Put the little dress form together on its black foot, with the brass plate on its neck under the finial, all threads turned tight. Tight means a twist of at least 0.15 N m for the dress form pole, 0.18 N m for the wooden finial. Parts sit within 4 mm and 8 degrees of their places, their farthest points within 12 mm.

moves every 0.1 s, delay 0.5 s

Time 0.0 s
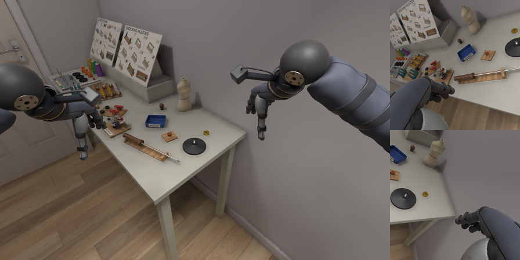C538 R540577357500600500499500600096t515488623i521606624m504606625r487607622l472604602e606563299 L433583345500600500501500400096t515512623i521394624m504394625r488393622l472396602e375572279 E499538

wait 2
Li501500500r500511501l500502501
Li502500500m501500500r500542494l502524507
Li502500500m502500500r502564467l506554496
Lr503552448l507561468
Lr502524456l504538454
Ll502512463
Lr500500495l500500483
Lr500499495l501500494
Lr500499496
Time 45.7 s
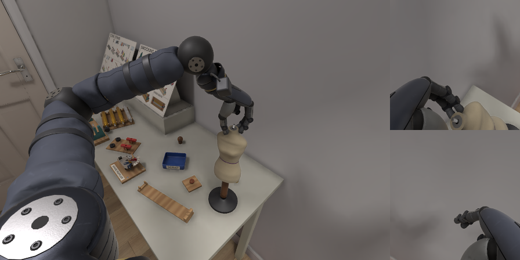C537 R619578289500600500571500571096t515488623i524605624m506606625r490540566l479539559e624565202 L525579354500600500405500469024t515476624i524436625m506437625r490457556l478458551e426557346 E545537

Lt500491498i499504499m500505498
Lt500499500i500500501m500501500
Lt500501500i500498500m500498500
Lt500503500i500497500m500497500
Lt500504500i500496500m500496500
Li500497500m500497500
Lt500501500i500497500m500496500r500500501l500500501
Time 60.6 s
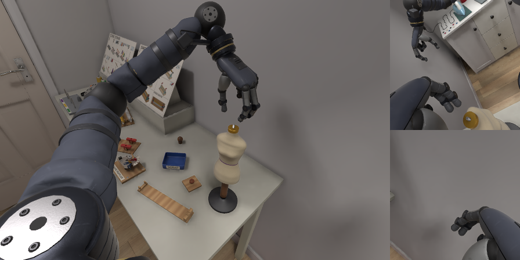C537 R604591303483598507558504581067t515506624i524587625m506588625r490540566l479539559e621575209 L522564359500600500424500565042t515481625i524425625m506425625r490460566l478461560e444556353 E545537

R470529531506490510500e484523517 L486523526501481500500
R469529530506490510500 L486526525501481500500
R469529530506490510500 L486528524500481500500
R469530530506489510500 L487528523500481500500
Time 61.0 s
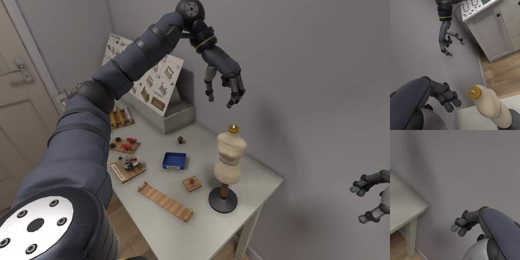C537 R590603316467594510543506590066t515506624i524587625m506588625r490540566l479539559e617584216 L515565372500600500410500543042t515481625i524425625m506425625r490459566l478461560e437556351 E545537

R469530531506489510500 L487528523501481500500
R470529531506490511500 L487528524501481500500
R469529530506490511500 L487528524500481500500
R469529530505490510500 L486528524500481500500
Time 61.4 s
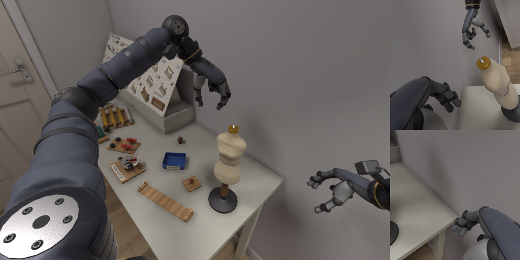C537 R576615329451586511528503596066t515506624i524587625m506588625r490540566l479539559e609595224 L509576383500600500401500515042t515481625i524425625m506425625r490459566l478461560e428558347 E545537

R470528528505491509500 L486528524501481500500
R470526524505492508500e470499529 L486528524501481500500
R471522518504494505500e479493523 L487528523500481500500
R474518511502497503500e486494516 L487528523500481500500
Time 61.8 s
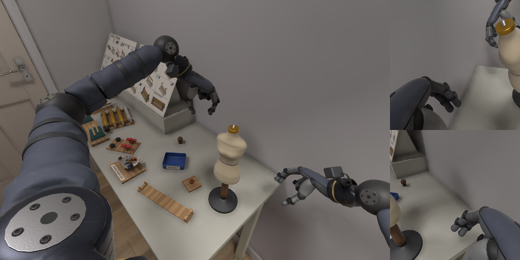C537 R562628343436576509511498599066t515506624i524587625m506588625r490540566l479539559e596603235 L504589393500600500401500487042t515481625i524425625m506425625r490459566l478461560e421560343 E545537

R474516505501499502500e490498508 L488527523501481500500
R474514501e495499504 L487528524501481500500
R474513499e497498503 L487528524501481500500
R474512499e497498503 L487528524500481500500
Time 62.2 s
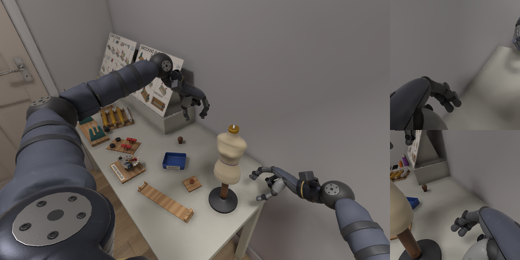C537 R548639353427568505499492600066t515506624i524587625m506588625r490540566l479539559e583603248 L498601404500600499409500459042t515481625i524425625m506425625r490459566l478461560e418561341 E545537

R476511499e497498504 L487528524500481500500
R479510499e496498505 L487528523501481500500
R484508500e495499504 L487528523501481500500
R489505500 L487528523500481500500
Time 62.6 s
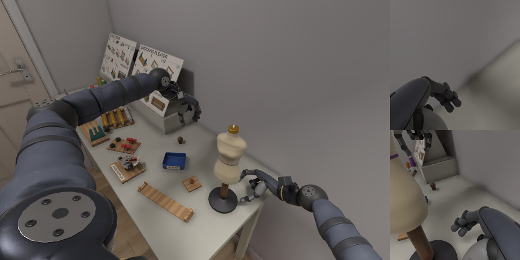C537 R537645354425566504498492600066t515506624i524587625m506588625r490540566l479539559e580602251 L492614414500600500424500435042t515481625i524425625m506425625r490459566l478461560e419563342 E545537

R494503499 L488526523500482501500
L490523520501484501500
L492518515501488500500
L494512510501492500500
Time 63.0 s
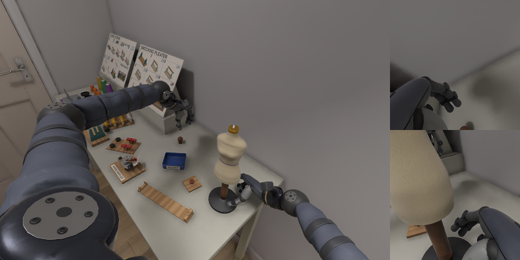C537 R528650354425566504498492600066t515506624i524587625m506588625r490540566l479539559e578601252 L486626425500600500446500416042t515481625i524425625m506425625r490459566l478461560e422566343 E545537

L497506505500495500500
L499502502
R500500500
hold
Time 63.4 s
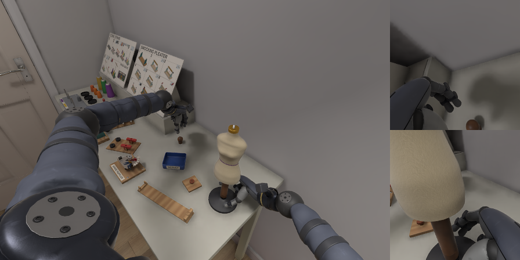C537 R526650354425566505499492600066t515506624i524587625m506588625r490540566l479539559e577602252 L481636433500600500467500405042t515481625i524425625m506425625r490459566l478461560e428571346 E545537

hold
L500504499
L500509499
L500515500
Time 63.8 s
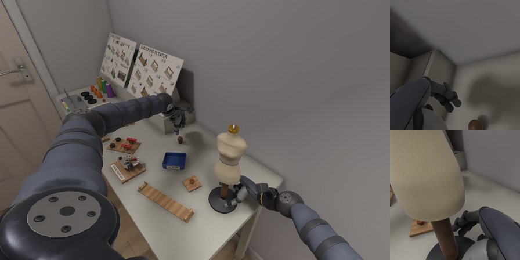C537 R526650354425566504499492600066t515506624i524587625m506588625r490540566l479539559e577602252 L481638435500600500472500404042t515481625i524425625m506425625r490459566l478461560e430572347 E545537

L501519500
L501520500
L500519500
L500516500e506503501
L500514499
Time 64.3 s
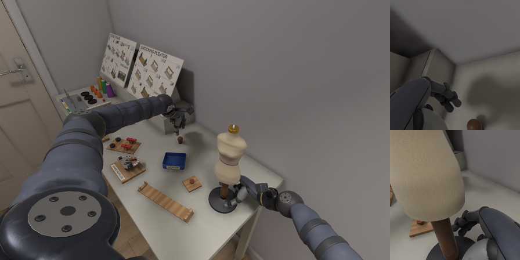C537 R526650354425566504499492600066t515506624i524587625m506588625r490540566l479539559e577602253 L481641435500600500472500404042t515481625i524425625m506425625r490459566l478461560e431573347 E545537

L500509500
L500506499
L500503500
L500501500
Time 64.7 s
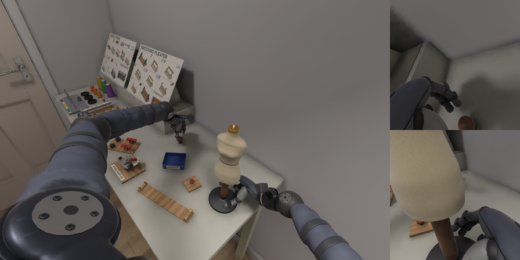C537 R526650354425566504499492600066t515506624i524587625m506588625r490540566l479539559e577602252 L481649435500600500472500404042t515481625i524425625m506425625r490459566l478461560e434576347 E545537

hold
hold
Lt500494500i500504500m500505500
hold
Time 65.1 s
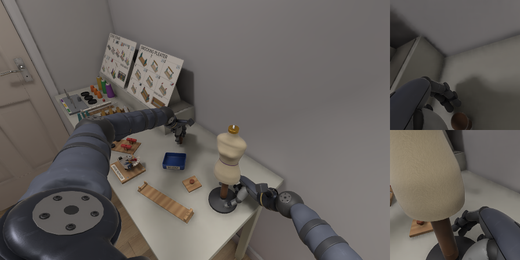C537 R526651354425566504499492600066t515506624i524587625m506588625r490540566l479539559e577602252 L481653435500600500472500404042t515481625i524425625m506425625r490459566l478461560e435577347 E545537

Lt500494500i500504500m500505500
Lt500495500i500504500m500505500
Lt500495500i500504500m500505500
Lt500495500i500504500m500505500
Lt500495500i500504500m500505500
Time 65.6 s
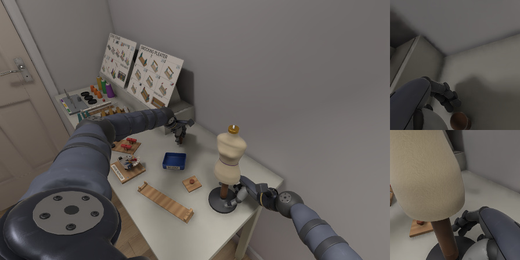C537 R526651354425566504498492600066t515506624i524587625m506588625r490540566l479539559e577602252 L481653435500600500472500404037t515479625i524427625m506427625r490459566l478461560e435577347 E545537

Lt500500499i500504500m501500500
Lt500497499i499500500m500501499
Lt501491497i499502499m500503498r500500499l501500499
Lt501487497i499503499m500505498r500500497l501500497
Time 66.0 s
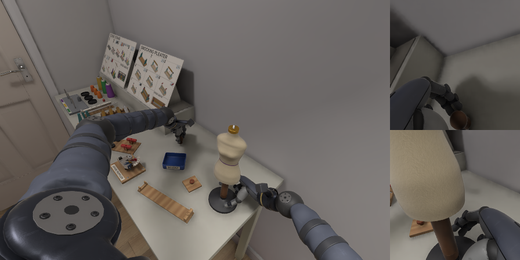C537 R526651354425566504498492600066t515506624i524587625m506588625r490540566l479539559e577602252 L481653435500600500472500404025t515472625i524432625m506433625r490459566l478461560e435577347 E545537

Lt501490498
L500498499r500500497l501500497
L500496499t500492498i499505499r500500497l501500498
L500490500t500491498l500500498
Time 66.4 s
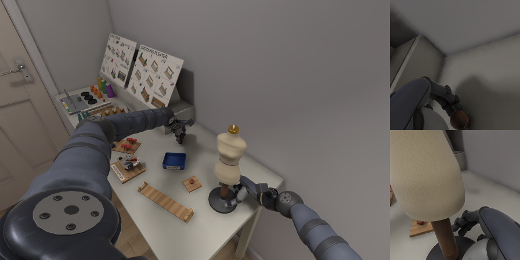C537 R526651354425566504498492600066t515506624i524587625m506588625r490540566l479539559e577602252 L481653435500600500472500404024t515472624i524433625m506434625r490459566l478461560e435577347 E545537

L500482500r500500497l500500498
L501472499i500505499l500500498
L502462496r500499497l500499498
L505456491500501500500t500490497l500499498
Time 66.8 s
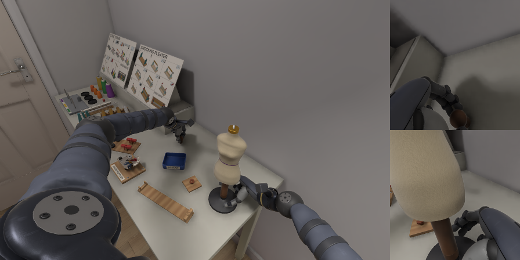C537 R526651354425566504498492600066t515506624i524587625m506588625r490540566l479539559e577602252 L481653435500600500471500404021t516470624i524433625m507434625r490460563l479461557e435577347 E545537

L508456484500502500500t500489497m499506499r500499498l500499498
L512457478500504500500r500499498
L516459472500504500500t501488497i499506499m500507498l500499499
L518461468500504500500i499506498r499499499l500499499
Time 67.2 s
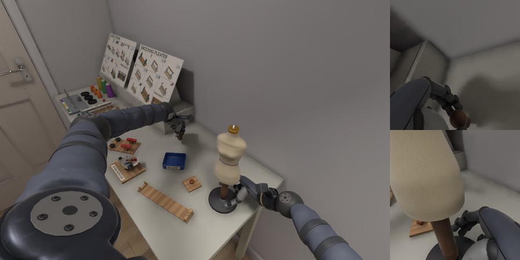C537 R526651354425566504498492600066t515506624i524587625m506588625r490540566l479539559e577602252 L481644435500600500472500404021t515470624i524433625m507434625r490460559l479460554e431572346 E545537

L518462467499505500500r499498499
L518462467499505500500
L518462468499505500500
L518462468499505500500
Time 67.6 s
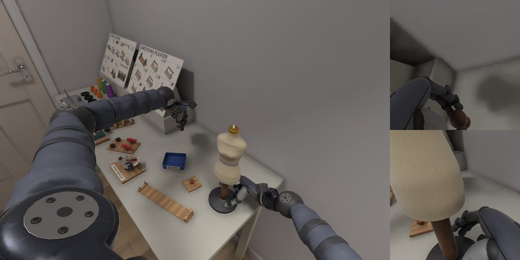C537 R526651354425566504498492600066t515506624i524587625m506588625r490540566l479539559e577602252 L485625427500600501468501405021t515470624i524433625m506435626r490458557l478459552e423566344 E545537

L518461467499504500500
R500502500 L519461467500504500500
R500504500 L519462467500505500500
R500506499 L518462468499505500500e507493505
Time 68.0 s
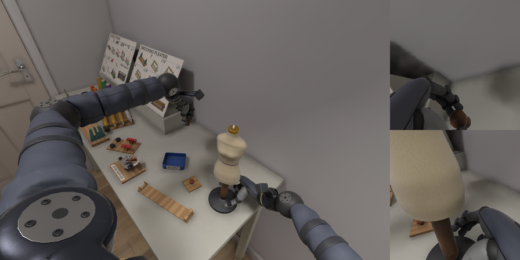C537 R526651354425566504498492600066t515506624i524587625m506588625r490540566l479539559e577602253 L493608413500600501462501408021t515470624i524434625m507435625r490457556l478458551e418562341 E545537

R500508499 L518462468499505500500e510493507
R501509500 L518461467499505500500e514494509
R500508500 L518462467499504500500e517494508
R500507500 L519463468500504500500e520491510
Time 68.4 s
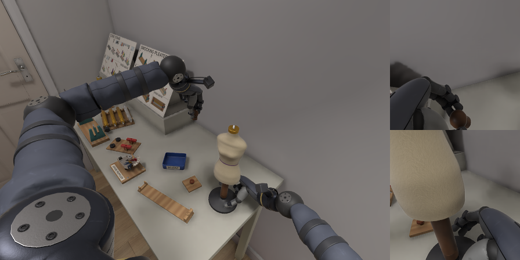C537 R526651354425566504498492600066t515506624i524587625m506588625r490540566l479539559e576602253 L500591399500600501456501410021t515470624i524434625m507435625r490457556l478458551e419559342 E545537

R499508499t497501500 L519467467500505500500
R499508500500500499500 L520474466499505500500
Rt496501500 L521483464499504500500
R499507499t495502500 L521491464499504501500
